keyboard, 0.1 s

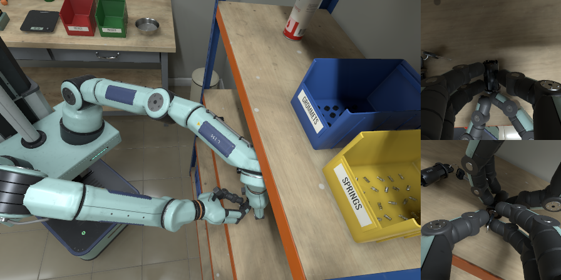R 222 784 279, 87 41 29, 42 -28 -87, 4, tips 0 -14 176, 15 16 178, -15 9 177. L 269 768 284, 27 96 7, 12 4 -99, 17, tips 0 20 175, 15 -18 177, -15 -20 178. Camera 810, 12 82 57, 99 -14 0

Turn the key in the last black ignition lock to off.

R> z15 thumb 0 -2 0 middle 0 2 0 L> z5 thumb 0 2 0 index 0 -2 0 middle 0 -2 0
